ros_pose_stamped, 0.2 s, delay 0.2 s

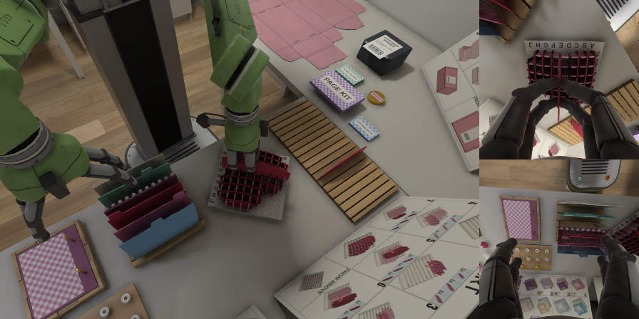R 453 -324 229, 0 0 -100, 0 100 0, 126, tips 18 -74 147, 18 74 147, -18 74 147, -18 -74 147. L 507 -24 115, 10 4 -99, -64 77 -4, 0, tips 18 5 145, 18 -6 145, -18 -6 146, -18 6 145. Base. Camera 737 -251 654, -38 35 -86, 62 78 4
right_pose: {position: {x: 0.4529, y: -0.3237, z: 0.2294}, orientation: {x: 0.000, y: -1.000, z: -0.001, w: 0.001}}
right_gripper: {position: 0.1261}
right_thumb: {thumb_x: 0.0184, thumb_y: -0.0738, thumb_z: 0.1467}
right_index: {index_x: 0.0184, index_y: 0.0737, index_z: 0.1467}
right_middle: {middle_x: -0.0184, middle_y: 0.0737, middle_z: 0.1467}
right_ring: {ring_x: -0.0184, ring_y: -0.0737, ring_z: 0.1467}
left_pose: {position: {x: 0.5066, y: -0.0244, z: 0.1148}, orientation: {x: -0.338, y: 0.940, z: 0.000, w: 0.053}}
left_gripper: {position: 0.0000}
left_thumb: {thumb_x: 0.0185, thumb_y: 0.0051, thumb_z: 0.1449}
left_index: {index_x: 0.0184, index_y: -0.0062, index_z: 0.1453}
left_middle: {middle_x: -0.0184, middle_y: -0.0057, middle_z: 0.1456}
left_ring: {ring_x: -0.0184, ring_y: 0.0056, ring_z: 0.1451}
base: {forward: 0.0000, left: 0.0000, turn_left: 0.000}

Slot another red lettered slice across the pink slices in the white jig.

right_pose: {position: {x: 0.4527, y: -0.3234, z: 0.2296}, orientation: {x: 0.000, y: -1.000, z: 0.000, w: 0.001}}
left_pose: {position: {x: 0.5062, y: -0.0244, z: 0.1053}, orientation: {x: -0.338, y: 0.940, z: 0.000, w: 0.053}}
left_thumb: {thumb_x: 0.0185, thumb_y: -0.0240, thumb_z: 0.1245}
left_index: {index_x: 0.0184, index_y: 0.0356, index_z: 0.1106}
left_middle: {middle_x: -0.0184, middle_y: 0.0371, middle_z: 0.1098}
left_ring: {ring_x: -0.0184, ring_y: -0.0355, ring_z: 0.1121}
